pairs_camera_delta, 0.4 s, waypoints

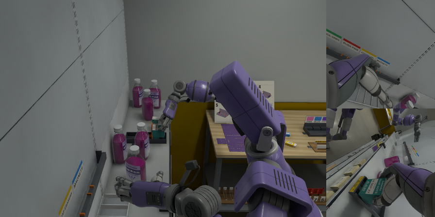R -6 89 1467, -54 73 41, -3 48 -88, 53, tips 16 12 124, 24 80 126, 7 80 125, -10 42 56. L -64 194 767, -24 -8 97, 97 -12 23, 96, tips 15 12 123, 21 -106 124, 4 -106 125, -13 -107 122. Base. Camera 873, -1 -88 -48

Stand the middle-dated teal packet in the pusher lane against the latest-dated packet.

R: position x=-1 y=+2 z=-1 rotation rx=+0.1 ry=-0.1 rz=-0.3 grip=-14 thumb thumb_x=+0 thumb_y=+12 thumb_z=-1 index index_x=+0 index_y=-6 index_z=-1 middle middle_x=+0 middle_y=-6 middle_z=-1 ring ring_x=+0 ring_y=+0 ring_z=+1 | L: position x=+0 y=+0 z=+0 rotation rx=+0.0 ry=+0.1 rz=-0.1 | base forward=+0 left=+0 turn_left=+0.0
